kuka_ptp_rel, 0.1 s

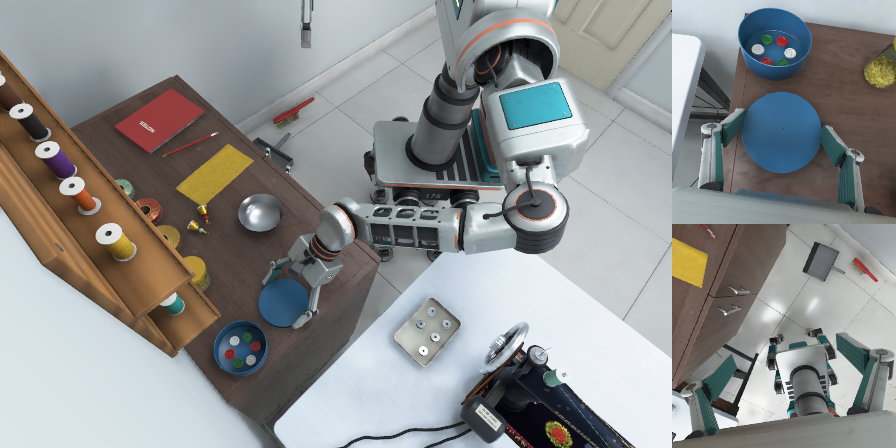R joints 124 4 -101 84 -92 102 -136, 494 38 1060, 0 0 -100, 0 -100 0, 144. L joints 30 91 -48 105 64 -60 88, 524 690 816, 47 35 -81, 60 -80 0, 114. Torso joints 250. Camera 456 996 1710, -5 -50 -86, -100 0 6

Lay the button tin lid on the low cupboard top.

L: GRIP(129.7)
